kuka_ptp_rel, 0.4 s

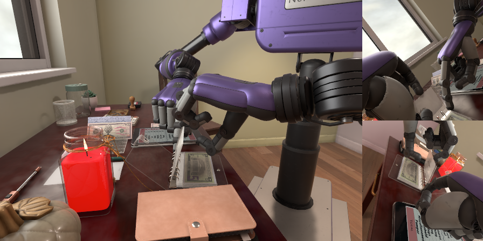R joints 12 59 -31 133 23 -56 44, 617 -342 -6, 18 8 -98, 94 27 20, 0, tips 57 136 165, 50 192 212, 9 70 112, -17 66 103, -39 66 95. L joints 59 13 -65 74 115 -40 -66, 750 -223 90, 2 -62 -78, -1 78 -62, 23, tips 29 -46 196, 29 -116 197, 11 -76 130, -17 -71 115, -37 -69 104. Torso joints 412. Camera 1206 55 282, -80 -53 -28, -55 83 0

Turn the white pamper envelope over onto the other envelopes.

R: PTP_REL {A1 -0.04, A2 0.02, A3 0.01, A4 0.00, A5 -0.01, A6 0.05, A7 0.02}
L: PTP_REL {A1 -4.32, A2 -1.58, A3 6.20, A4 -4.04, A5 6.11, A6 -7.01, A7 -11.29}
L: GRIP(23.2)
L: SET_index({index_x 0.4, index_y -1.6, index_z 0.0})
